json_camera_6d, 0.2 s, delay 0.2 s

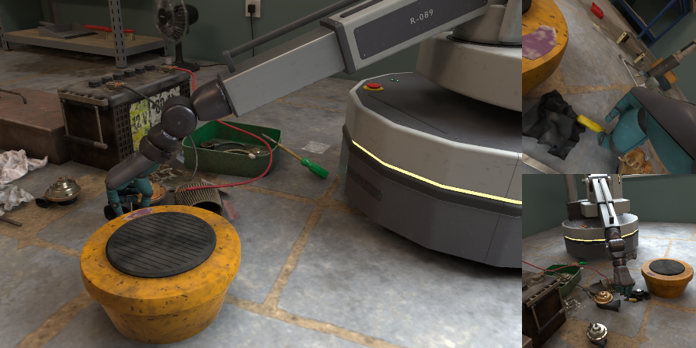R -270 81 875, -4 87 49, -96 9 -25, 7, tips 15 30 122, 15 66 123, 7 36 87, -8 31 78, -18 32 71. Camera 517, 3 -89 -45
{"arm": {"position": [-0.270, 0.081, 0.875], "rotation": [0.260, 0.482, -0.837, -0.965, 0.090, -0.248], "gripper": 0.007, "thumb": [0.015, 0.030, 0.122], "index": [0.015, 0.066, 0.123], "middle": [0.007, 0.036, 0.087], "ring": [-0.008, 0.031, 0.078], "little": [-0.018, 0.032, 0.071]}}

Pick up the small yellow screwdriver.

{"arm": {"position": [-0.270, 0.087, 0.878], "rotation": [0.260, 0.482, -0.837, -0.965, 0.090, -0.248], "gripper": 0.007, "thumb": [0.015, 0.030, 0.122], "index": [0.015, 0.067, 0.123], "middle": [0.007, 0.036, 0.087], "ring": [-0.008, 0.031, 0.078], "little": [-0.018, 0.032, 0.071]}}
